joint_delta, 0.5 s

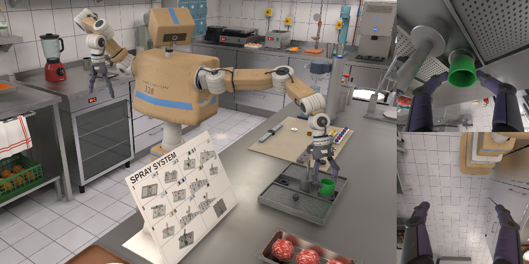R joints 149 27 -110 119 -71 49 92, 288 -192 289, 0 0 -100, 0 100 0, 126, tips 0 -74 146, 0 74 147. L joints 63 111 -87 65 -49 12 22, 118 841 76, 22 33 -92, -85 52 -1, 49, tips 0 32 146, 0 -33 147. Torso joints 551. Base. Camera 1331 1062 774, -76 -51 -40, -56 83 1

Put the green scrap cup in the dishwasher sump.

L469468528446470525481485t500486497i500521495 B500500500
